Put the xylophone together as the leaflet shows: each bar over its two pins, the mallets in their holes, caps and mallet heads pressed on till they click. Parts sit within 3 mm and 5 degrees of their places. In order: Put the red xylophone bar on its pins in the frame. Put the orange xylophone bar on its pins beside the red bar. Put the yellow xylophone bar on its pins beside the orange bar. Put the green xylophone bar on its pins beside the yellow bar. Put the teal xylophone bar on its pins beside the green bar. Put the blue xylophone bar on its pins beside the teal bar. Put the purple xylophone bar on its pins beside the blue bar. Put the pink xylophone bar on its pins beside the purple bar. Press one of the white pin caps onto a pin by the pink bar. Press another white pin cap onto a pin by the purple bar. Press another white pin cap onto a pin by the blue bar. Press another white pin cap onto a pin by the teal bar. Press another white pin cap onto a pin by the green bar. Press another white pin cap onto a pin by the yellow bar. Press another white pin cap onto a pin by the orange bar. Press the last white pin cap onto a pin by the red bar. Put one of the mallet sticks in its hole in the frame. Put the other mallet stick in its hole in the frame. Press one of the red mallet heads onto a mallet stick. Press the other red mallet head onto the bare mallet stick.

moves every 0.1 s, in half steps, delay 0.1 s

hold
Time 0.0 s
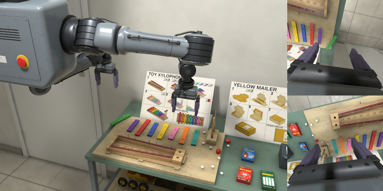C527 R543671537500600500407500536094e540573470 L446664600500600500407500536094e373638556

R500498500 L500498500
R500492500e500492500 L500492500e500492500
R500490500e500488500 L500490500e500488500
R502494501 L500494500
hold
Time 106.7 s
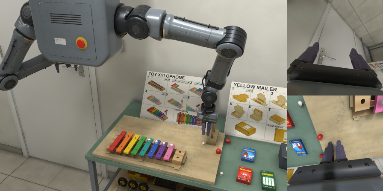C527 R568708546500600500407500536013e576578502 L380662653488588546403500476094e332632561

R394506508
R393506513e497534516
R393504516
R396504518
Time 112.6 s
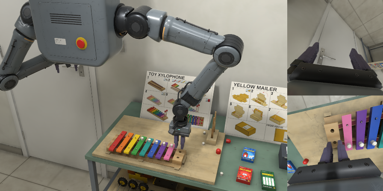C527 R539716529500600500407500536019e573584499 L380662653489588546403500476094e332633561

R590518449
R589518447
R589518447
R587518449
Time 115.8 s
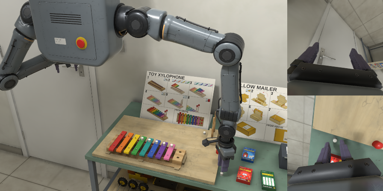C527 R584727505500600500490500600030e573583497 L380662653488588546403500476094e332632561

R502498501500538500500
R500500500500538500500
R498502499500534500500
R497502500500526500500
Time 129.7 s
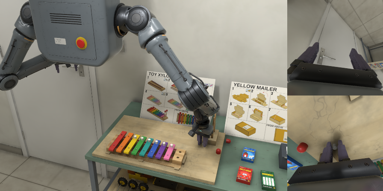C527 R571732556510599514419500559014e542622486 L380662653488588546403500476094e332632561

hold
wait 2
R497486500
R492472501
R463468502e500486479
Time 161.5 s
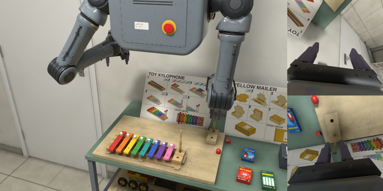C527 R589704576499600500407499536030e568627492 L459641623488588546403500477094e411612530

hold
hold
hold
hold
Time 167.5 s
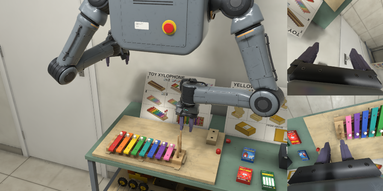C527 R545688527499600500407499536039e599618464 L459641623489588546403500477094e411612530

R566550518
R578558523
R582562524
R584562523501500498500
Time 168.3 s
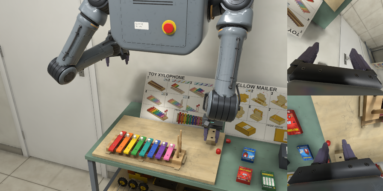C527 R578712537499600500407500536042e559618458 L459641623488588546403500477094e411612530

R540540511
R520528507
R506516502
hold
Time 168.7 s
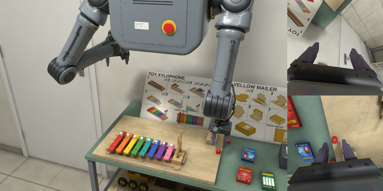C527 R587721540499600500407500536042e559621466 L459641623488588546403500477094e411612530

hold
R501508498
R501520498
R500534500
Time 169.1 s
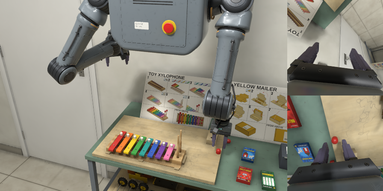C527 R587723540500600500407500536042e560622468 L459641623488588546403500477094e411612530

R502540501500500500460
R502534501500500500460
R500520500500500500460
R498510499
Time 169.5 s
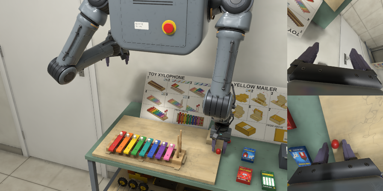C527 R588731540500600500407500536042e561623472 L459641623488588546403500477094e411612530

hold
R500500500500500500471
hold
hold
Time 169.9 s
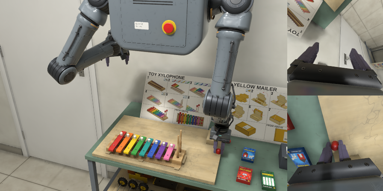C527 R588732540500600500407500536023e561623472 L459641623488588546403500477094e411612530

hold
R500486500
R496468499
R481446497500494500500
R463430494500488500500
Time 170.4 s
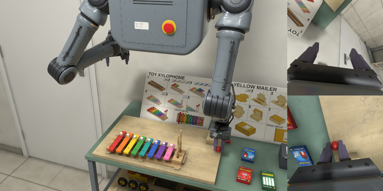C527 R587727540500600500406500535023e560623470 L459641623489588546403500477094e411612530

R443426492500480500500
R424430492500472500500
R416432493500470500500
R414434492500470500500
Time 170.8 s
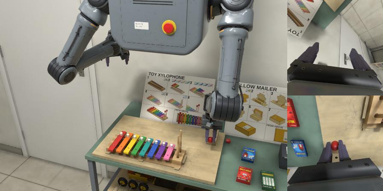C527 R573711538500600500402500519023e563618458 L459641623489588546403500477094e411612530

R413434490500470500500
R412436492499470502500
R412436492499468502500
R416438490499468502500
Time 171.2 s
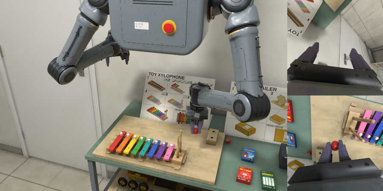C527 R554696536500600500400500496023e583617455 L459641623488588546403500477094e411612530

R431456490499474502500
R446476492499480502500
R463498494500488500500
R484514497
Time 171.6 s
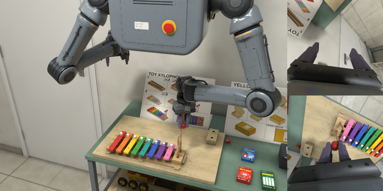C527 R540688533500600500402500478023e599620469 L459641623488588546403500477094e411612530

R496512499
R496504499499500502500
hold
R502500501
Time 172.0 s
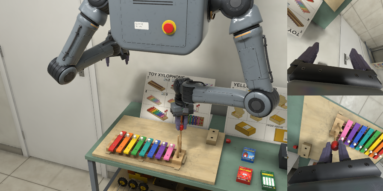C527 R538690533499600499403499477023e598620469 L459641623488588546403500477094e411612530

hold
R502502501
R502504501
R502510501
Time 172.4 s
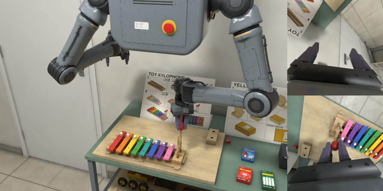C527 R539690533500600500403499477023e597620469 L459641623488588546403500477094e411612530

R501514498
R498518499
R500518500
R500518500
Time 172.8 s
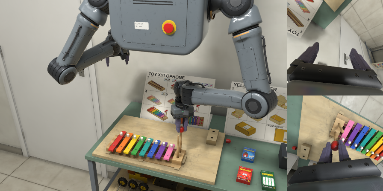C527 R539694533500600500403499477023e595620468 L459641623489588546403500477094e411612530

R500516500
R501516498
R501516498
hold
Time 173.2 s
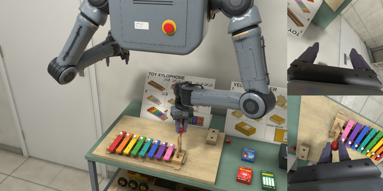C527 R538695534499600500403499477023e593620467 L459641623489588546403500477094e411612530

hold
R501506496
R501498496
R500492497
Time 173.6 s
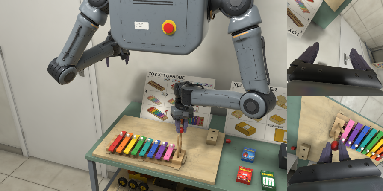C527 R539695533500600500403499477023e593621467 L459641623489588546403500477094e411612530

R501486498
hold
R500496500
hold
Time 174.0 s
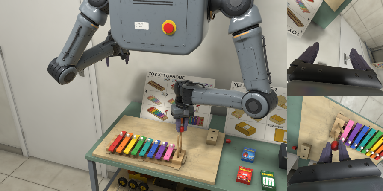C527 R539693533499600500403499477023e595620467 L459641623489588546403500477094e411612530

hold
hold
hold
hold
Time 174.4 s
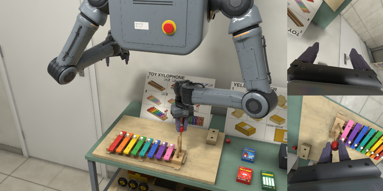C527 R539693533500600500403500477023e595620468 L459641623488588546403500477094e411612530

R500508500
R500516500500500500511
R500512500
hold
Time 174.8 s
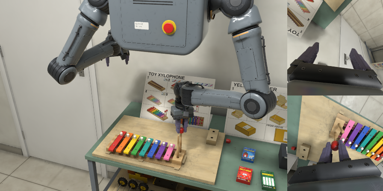C527 R539695533499600499403499477023e594620467 L459641623488588546403500477094e411612530

hold
hold
hold
R500498500
R500486500
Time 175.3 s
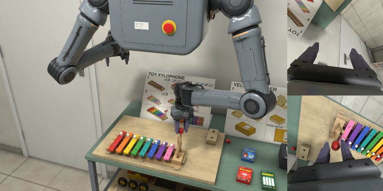C527 R539695533499600500403499477034e593620467 L459641623488588546403500477094e411612530

R500474500
R502482501
R499494502e514496505
Re514496499
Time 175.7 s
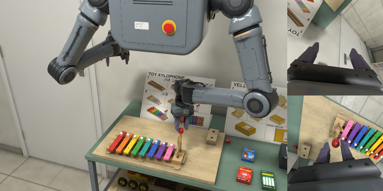C527 R539691533499600500403499477034e596620468 L459641623489588546403500477094e411612530

hold
R500500500500500500500
hold
hold
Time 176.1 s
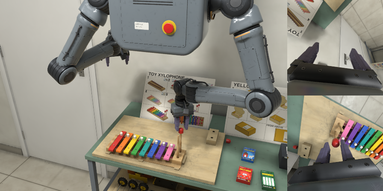C527 R539691533500600500403500477034e598620468 L459641623488588546403500477094e411612530

hold
hold
R503480505500500500508e491498489
R507446517e474498478
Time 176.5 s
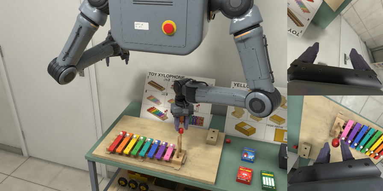C527 R538691533500600500403500477034e598620468 L459641623488588546403500477094e411612530

R518438537503492503500
R525468562508478507500
R528504580509470508500
R536526590511470509500
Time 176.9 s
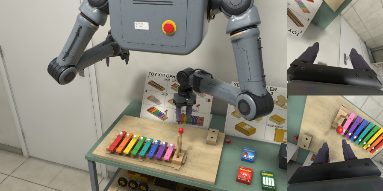C527 R542682544496600503406497467042e590620464 L459641623489588546403500477094e411612530

R547538586511470509500
R559544573512470508500
R569542558513470509500
R575542539512470511500
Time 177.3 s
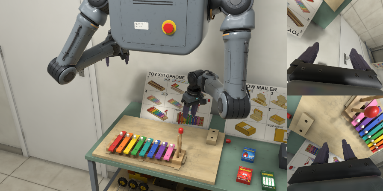C527 R553691562488599509416495445042e574624469 L459641623488588546403500477094e411612530

R579544522512468511500e491508537
R586544511513468509500e531510538
R594544502512470508500
R595544498511472509500
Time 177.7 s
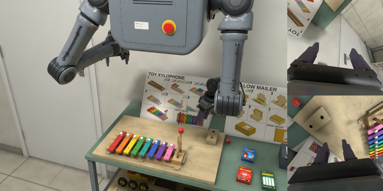C527 R571701566477596514433494426042e572626478 L459641623489588546403500477094e411612530

R592544498511472509500
R595544498511472509500
R593544497511472509500
R589546498511470509500
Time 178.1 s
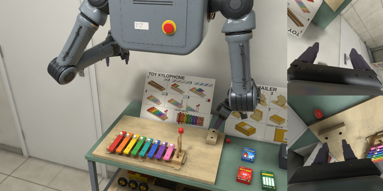C527 R592711566466593515451497413042e588626486 L459641623489588546403500477094e411612530

R575548496509474508500
R556548496506484505500
R532544496503492503500
R514534499
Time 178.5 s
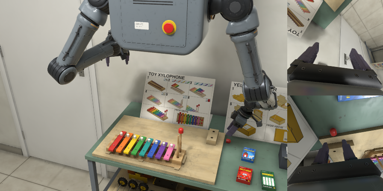C527 R607721566459590515466500406042e604622497 L459641623489588546403500477094e411612530

R506522500
hold
hold
hold
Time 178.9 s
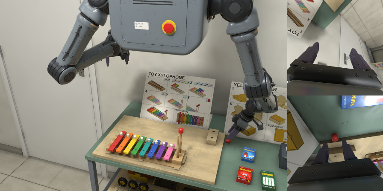C527 R608725566458590515467500406042e606621502 L459641623488588546403500477094e411612530

R500510500498498499500
R500522500
R499534502500498500500
R497542497500496500460
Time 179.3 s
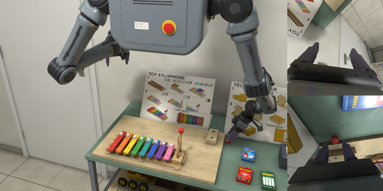C527 R608729566459590514468499405042e606621504 L459641623488588546403500477094e411612530

R498534499501496498460
R500520500501498498460
R500510500
hold
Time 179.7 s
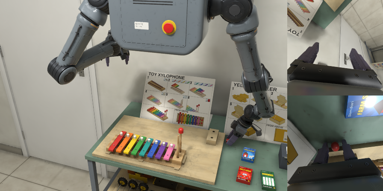C527 R608735565459590513470500405039e607619511 L459641623488588546403500477094e411612530

R500500500500500500468
hold
hold
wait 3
R500486500
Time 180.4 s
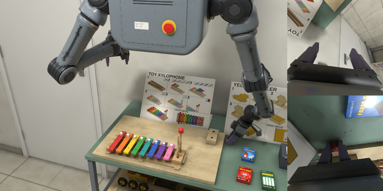C527 R608735565459590513470500405023e607619512 L459641623488588546403500477094e411612530

R500466500
R498438499e486514440
R494418495499502502500
R488430487493508502500
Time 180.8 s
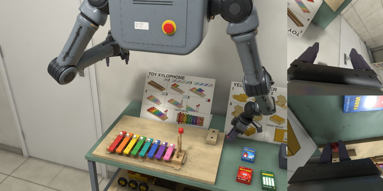C527 R608727565459590513469500405023e605621503 L459641623489588546403500477094e411612530

R483456480486514501500
R482478481479520500500
R486492485476524500500
R489496488474526499500
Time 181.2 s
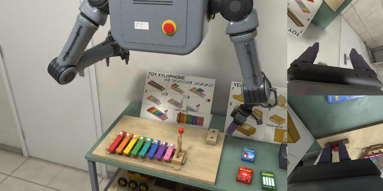C527 R605716562461592508460491409023e602623494 L459641623489588546403500477094e411612530

R489498485474528499500
R485500484474526499500
R486502483473526500500
R486502483474526499500
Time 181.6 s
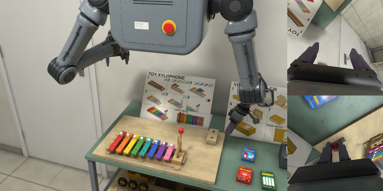C527 R602716558462593499442475422023e599624496 L459641623488588546403500477094e411612530

R483504480474526499500
R482506479474526499500
R482506481474526499500e481504518
R482506481474526499500
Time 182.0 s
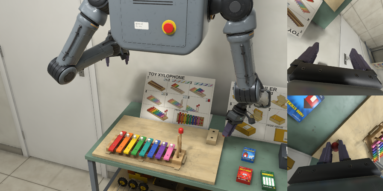C527 R599717554462592488428462442023e596625500 L459641623488588546403500477094e411612530

R482506481474526499500
R483504480474526499500
R483504480474526499500
R483504480474526499500
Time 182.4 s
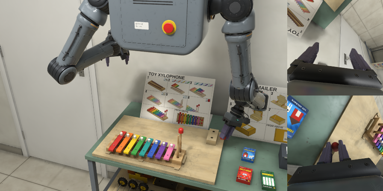C527 R595718550459589479418454466023e593625504 L459641623488588546403500477094e411612530

R482504481474526499500e476502519
R482506481474526499500e463504518
R479506482474526499500e461504514
R482504481474526499500e462504510
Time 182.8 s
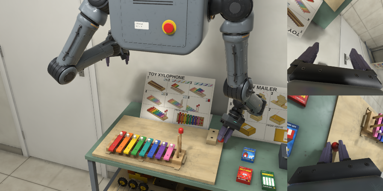C527 R591719545455584470413451493023e588625508 L459641623488588546403500477094e411612530

R480504480474526499500e464504505
R480504480474526499500
R482504481476526497500
R483504483476526497500
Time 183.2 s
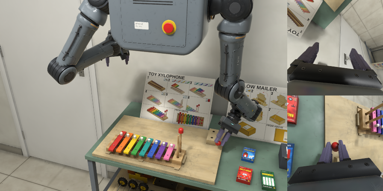C527 R586720541449578464414453521023e581626509 L459641623488588546403500477094e411612530

R479504482474526499500
R480504483474526499500
R482504484474526499500
R480504483474526499500
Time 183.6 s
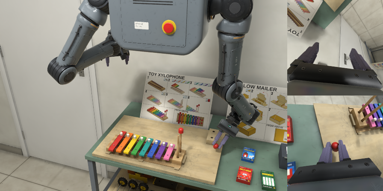C527 R582721537442572461420461546023e579626510 L459641623488588546403500477094e411612530

R482502484476526497500e500500500
R482504484476528497500e503500500
R485504487474528499500
R485504487474526499500
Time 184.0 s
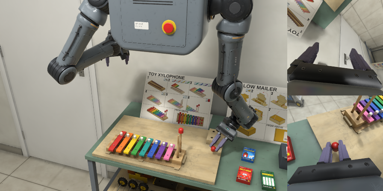C527 R578722533435565461432473568023e579626510 L459641623488588546403500477094e411612530

R485502490474526499500
R485502490476526500500
R487504491477526499500
R488504489480522498500
